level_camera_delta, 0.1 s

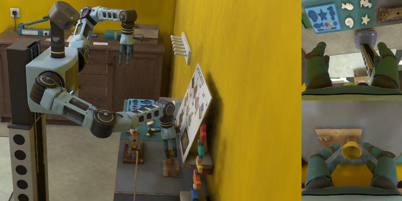R 153 941 1601, 21 98 0, -2 0 100, 50, tips 18 -33 131, 19 32 131, -19 33 131, -19 -33 131. L -85 640 1997, 0 100 0, -12 0 -99, 112, tips 19 66 131, 19 -66 131, -19 -66 131, -19 66 131. Base. Camera 1011, 3 40 92, 100 -6 0

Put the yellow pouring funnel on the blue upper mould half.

R500504500500500500501t500500500i500500500m500500500r500500500 L500500500 B500500500
